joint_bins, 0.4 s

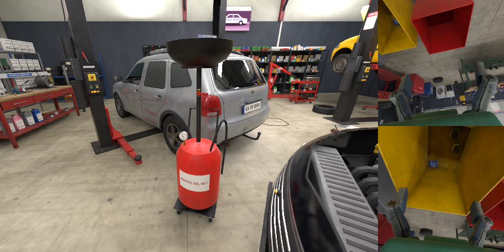R joints 105 8 25 72 -58 -27 40, 661 -205 707, 30 3 -95, -12 99 0, 116. L joints 162 -6 10 113 -31 -19 48, 552 221 1040, 55 10 -83, -17 99 0, 116. Torso joints 233. Base. Camera -3107 3985 1409, -93 -10 -36, -10 99 -1

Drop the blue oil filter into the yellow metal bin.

128 135 156 104 165 45 82 255 128 128 128 128 128 128 128 255 128 128 128 128
